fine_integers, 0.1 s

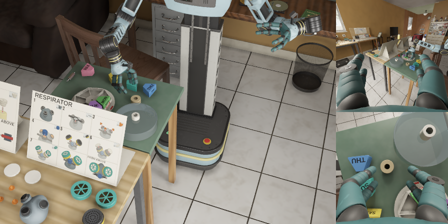R 432 -230 99, 14 39 -91, 95 -32 1, 65, tips 19 -40 131, 19 41 131, -19 41 131, -19 -41 131. L 290 350 391, 58 -81 -7, -81 -58 -2, 112, tips 19 66 131, 19 -66 131, -19 -66 131, -19 66 131. Base. Camera 1819 370 1451, -67 -20 -71, -28 96 0
43177,-23017,9884,-23204,-16651,-5115,6452,1857,-4018,13078,1857,4055,13090,-1857,4084,13088,-1857,-4092,13086,28953,35003,39074,17118,-9039,16142,11170,1856,6612,13103,1857,-6616,13100,-1857,-6616,13100,-1857,6615,13100,0,0,0

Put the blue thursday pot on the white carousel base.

39663,-20218,9667,-17133,-21488,-3986,6461,1857,-4074,13043,1857,4029,13047,-1857,4099,13089,-1857,-4112,13087,28974,35020,39062,17119,-9043,16148,11170,1855,6612,13103,1857,-6616,13100,-1857,-6616,13100,-1857,6616,13100,-5,-14,3
